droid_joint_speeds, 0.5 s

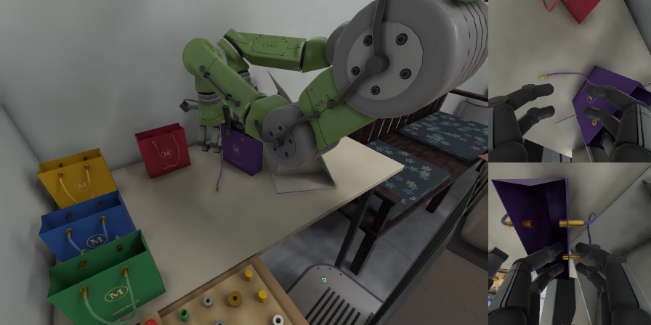R joints -23 14 45 34 132 141 -125, 471 1 142, -31 -2 -95, 8 -100 -1, 18, tips 18 -17 147, 18 17 146, -18 17 146, -18 -17 147. L joints -5 -9 37 79 141 128 -96, 489 133 136, 9 -12 -99, 53 -83 15, 44, tips 18 30 131, 18 -30 130, -18 -30 130, -18 30 130. Torso joints 818. Base. Camera -17 477 509, 60 -54 -59, -67 -74 -2

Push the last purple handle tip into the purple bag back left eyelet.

[0.00, 0.00, 0.00, 0.00, 0.00, 0.00, 0.00, 0.86, 0.000, 0.000, 0.000, 0.000, 0.000, 0.000, 0.000, 0.000, 0.000, 0.000, 0.000, 0.000, 0.01, 0.01, -0.01, -0.33, 0.00, -0.22, -1.47, 0.65, 0.000, 0.000, 0.000, 0.000, 0.000, 0.000, 0.000, 0.000, 0.000, 0.000, 0.000, 0.000, 0.000, 0.000, 0.000, 0.000]
